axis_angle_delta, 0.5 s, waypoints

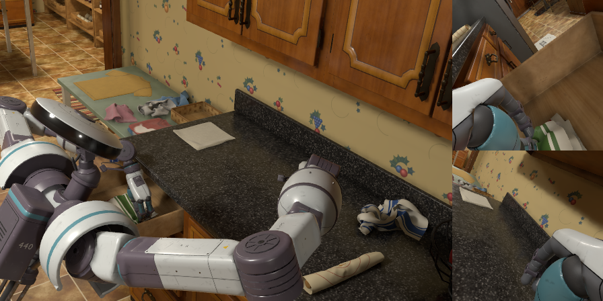R 750 -263 1079, 19 19 -96, 69 68 27, 26, tips 22 35 153, 30 81 155, 6 82 155. L 497 304 764, 7 0 -100, -1 100 -1, 0, tips 23 -52 152, 30 -70 153, 3 -61 154. Base. Camera -305 -1171 1957, 55 68 -47, 79 -60 6

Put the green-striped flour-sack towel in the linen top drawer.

right position: 0.0 0.0 0.0; rotation: -0.03 -0.28 -0.96 0.3; gripper: 2.7; thumb: 0.0 -0.1 0.0; index: 0.0 0.0 0.0; middle: 0.0 0.1 0.0
left position: 0.0 0.0 0.4; rotation: 0.30 0.95 -0.03 0.9; gripper: 1.0; thumb: -0.1 1.4 0.1; index: 0.0 -0.8 0.1; middle: 0.2 -1.4 0.0
base: 0.0 0.0 0.0
